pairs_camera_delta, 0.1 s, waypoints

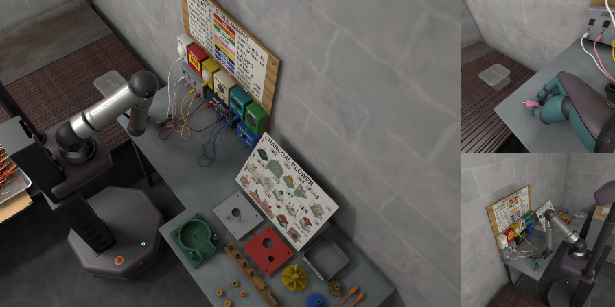R -484 -182 1966, -55 12 83, 48 -76 43, 0, tips 17 37 124, 16 57 126, 7 44 69, -10 40 61, -21 40 55. Base. Camera 1634, 1 -50 -87

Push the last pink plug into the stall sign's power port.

position x=-1 y=+4 z=+2 rotation rx=-0.5 ry=-0.1 rz=+0.0 thumb thumb_x=+2 thumb_y=+25 thumb_z=-11 index index_x=+5 index_y=-27 index_z=-13 middle middle_x=+0 middle_y=+0 middle_z=-4 ring ring_x=+0 ring_y=+1 ring_z=-4 little little_x=+0 little_y=+0 little_z=-2 | base forward=+0 left=+0 turn_left=+0.0
